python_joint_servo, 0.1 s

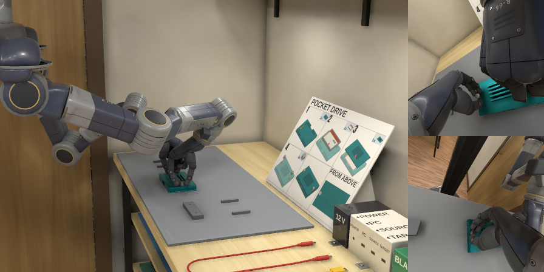R joints 0 71 -66 36 92 -105 -116, 500 -13 40, 0 0 -100, -88 47 0, 12, tips 14 33 125, 24 60 125, 6 59 125, -10 40 66, -21 39 60. L joints 21 28 -53 103 -4 -94 46, 498 107 40, 0 0 -100, -97 -23 0, 13, tips 15 -33 124, 24 -60 125, 6 -61 125, -10 -40 66, -22 -39 60. Torso joints 588. Base. Camera 110 -1536 575, 28 93 -25, 96 -29 0
right.servo_j([0.002, 1.232, -1.152, 0.628, 1.612, -1.835, -2.020])
right.gripper.move(0.012)
right.move_thumb(0.014, 0.033, 0.125)
right.move_index(0.024, 0.060, 0.125)
right.move_middle(0.006, 0.059, 0.125)
right.move_ring(-0.010, 0.040, 0.066)
right.move_little(-0.021, 0.039, 0.060)
left.servo_j([0.363, 0.488, -0.926, 1.804, -0.076, -1.642, 0.803])
left.gripper.move(0.013)
left.move_thumb(0.015, -0.033, 0.124)
left.move_index(0.024, -0.060, 0.125)
left.move_middle(0.006, -0.061, 0.125)
left.move_ring(-0.010, -0.040, 0.066)
left.move_little(-0.022, -0.039, 0.060)
torso.move(0.588)
base.move(0.000, 0.000, 0.000)

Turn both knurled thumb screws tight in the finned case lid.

right.servo_j([-0.001, 1.231, -1.152, 0.622, 1.613, -1.835, -2.023])
right.gripper.move(0.000)
right.move_thumb(0.015, 0.038, 0.125)
right.move_index(0.024, 0.055, 0.125)
right.move_middle(0.006, 0.054, 0.125)
right.move_ring(-0.010, 0.040, 0.065)
right.move_little(-0.021, 0.039, 0.059)
left.servo_j([0.365, 0.485, -0.928, 1.803, -0.078, -1.639, 0.802])
left.gripper.move(0.000)
left.move_thumb(0.015, -0.038, 0.124)
left.move_index(0.024, -0.055, 0.125)
left.move_middle(0.006, -0.058, 0.125)
left.move_little(-0.021, -0.039, 0.060)
